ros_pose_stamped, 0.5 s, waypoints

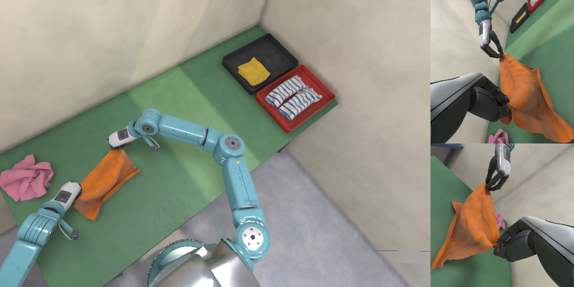R 613 -125 1018, 22 7 -97, 37 92 15, 0, tips 16 42 124, 21 57 125, 4 49 126. L 543 95 1017, 24 5 -97, -59 80 -10, 0, tips 14 -36 125, 23 -48 125, 3 -46 125. Base. Camera 169 -84 1939, 23 -34 -91, -63 -76 13
right_pose: {position: {x: 0.6130, y: -0.1251, z: 1.0181}, orientation: {x: 0.194, y: 0.974, z: 0.055, w: 0.103}}
right_gripper: {position: 0.0000}
right_thumb: {thumb_x: 0.0162, thumb_y: 0.0424, thumb_z: 0.1242}
right_index: {index_x: 0.0212, index_y: 0.0567, index_z: 0.1251}
right_middle: {middle_x: 0.0038, middle_y: 0.0492, middle_z: 0.1261}
left_pose: {position: {x: 0.5435, y: 0.0951, z: 1.0169}, orientation: {x: -0.316, y: 0.941, z: -0.014, w: 0.121}}
left_gripper: {position: 0.0000}
left_thumb: {thumb_x: 0.0144, thumb_y: -0.0362, thumb_z: 0.1247}
left_index: {index_x: 0.0226, index_y: -0.0482, index_z: 0.1249}
left_middle: {middle_x: 0.0034, middle_y: -0.0459, middle_z: 0.1250}
base: {forward: 0.0000, left: 0.0000, turn_left: 0.000}

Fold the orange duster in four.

right_pose: {position: {x: 0.6474, y: -0.1147, z: 1.0929}, orientation: {x: 0.193, y: 0.966, z: 0.082, w: 0.153}}
right_thumb: {thumb_x: 0.0160, thumb_y: 0.0533, thumb_z: 0.1201}
right_index: {index_x: 0.0205, index_y: 0.0509, index_z: 0.1229}
right_middle: {middle_x: 0.0048, middle_y: 0.0443, middle_z: 0.1227}
left_pose: {position: {x: 0.5781, y: 0.1055, z: 1.0922}, orientation: {x: -0.313, y: 0.933, z: -0.015, w: 0.176}}
left_thumb: {thumb_x: 0.0165, thumb_y: -0.0517, thumb_z: 0.1191}
left_index: {index_x: 0.0204, index_y: -0.0395, index_z: 0.1210}
left_middle: {middle_x: 0.0047, middle_y: -0.0424, middle_z: 0.1222}
base: {forward: 0.0002, left: 0.0000, turn_left: 0.000}
